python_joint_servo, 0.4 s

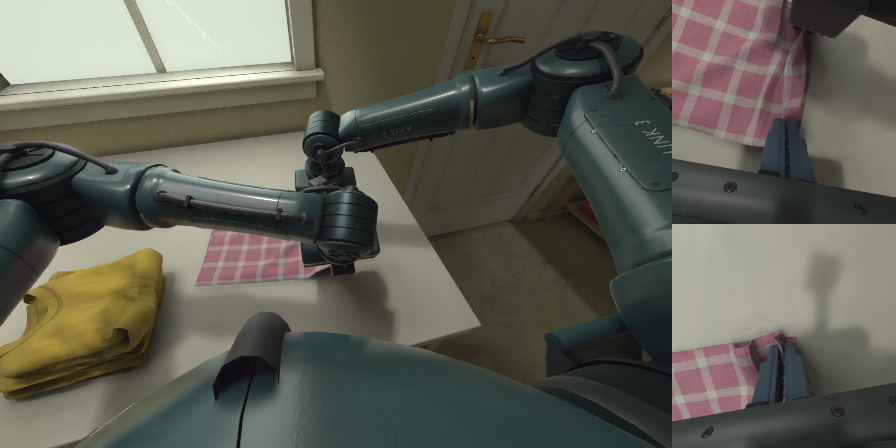R joints 99 25 -112 96 -94 68 79, 497 -92 815, 17 -2 -98, -14 -99 -1, 4. L joints 87 1 -98 109 59 -90 106, 370 -81 833, 43 -3 -90, -8 -100 0, 1. Torso joints 303. Base. Head -14 48. Camera 105 -19 1229, 64 -16 -75, -24 -97 0
right.servo_j([1.726, 0.439, -1.960, 1.670, -1.637, 1.195, 1.387])
right.gripper.move(0.004)
left.servo_j([1.511, 0.014, -1.714, 1.907, 1.035, -1.575, 1.853])
left.gripper.move(0.001)
torso.move(0.303)
base.move(0.000, 0.000, 0.000)
head.move(-0.241, 0.846)

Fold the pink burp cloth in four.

right.servo_j([1.724, 0.442, -1.962, 1.675, -1.642, 1.192, 1.389])
right.gripper.move(0.001)
left.servo_j([1.513, 0.013, -1.711, 1.906, 1.038, -1.577, 1.852])
left.gripper.move(0.000)
